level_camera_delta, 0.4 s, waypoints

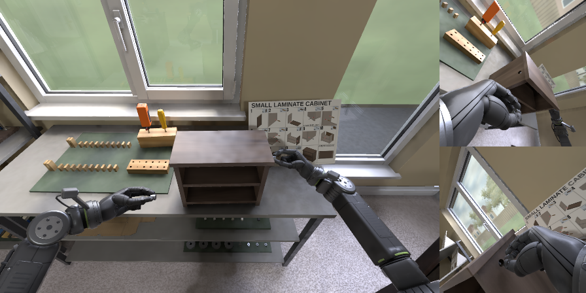R 188 444 432, -100 2 7, 6 -22 97, 7, tips 13 30 104, 20 49 105, 6 51 105, -8 36 48, -18 35 43. L -186 429 277, 100 2 3, 4 -45 -89, 6, tips 13 -30 104, 20 -46 105, 5 -50 105, -9 -36 47, -18 -35 43. Base. Head 0 42. Camera 1405, 0 67 74, 100 0 0

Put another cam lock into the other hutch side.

R500500500500500500493t500506498i499497499m500497499r500499501l500500501 L501514601502498499494t501492498i499502499m500506498r500500500l500500500 B500500500 E499500
